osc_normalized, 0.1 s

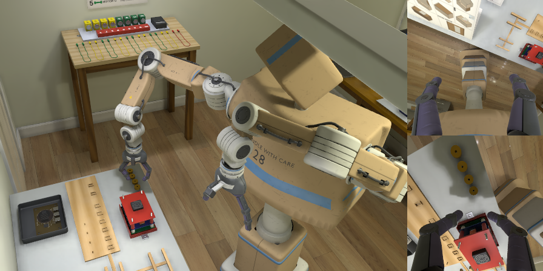R 173 -542 918, -1 0 -100, -65 76 1, 46, tips 0 -32 146, 0 31 146. L 284 -21 1233, 0 0 -100, 0 -100 0, 126, tips 0 75 146, 0 -74 147. Base. Camera 916 409 2095, -60 -50 -62, -67 74 5

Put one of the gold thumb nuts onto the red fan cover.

[-0.040, -0.046, -0.080, -0.005, 0.003, 0.196, 0.27, 0.000, 0.000, 0.000, 0.000, 0.000, 0.000, 0.000, 0.000, 0.000, 0.000, 0.000, 0.000, -1.00, 0.000, 0.000, 0.000, 0.000, 0.000, 0.000, 0.000, 0.000, 0.000]
